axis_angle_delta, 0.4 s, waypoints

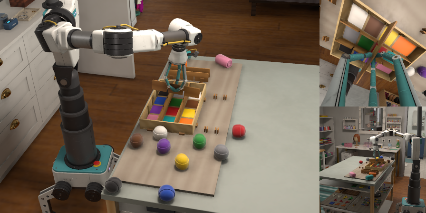R 528 -116 115, -9 2 -100, -15 -99 0, 0, tips 0 -7 198, 3 4 198, -4 4 197. Base. Camera 668 -1788 1158, -11 82 -56, 99 10 -4

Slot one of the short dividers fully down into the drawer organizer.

position: -1.1 -7.0 0.1; rotation: 0.04 1.00 -0.01 1.9; gripper: 4.8; thumb: 0.0 2.9 -1.3; index: -3.5 -2.2 -2.2; middle: 3.3 -2.1 -2.0
base: 0.0 0.0 0.0
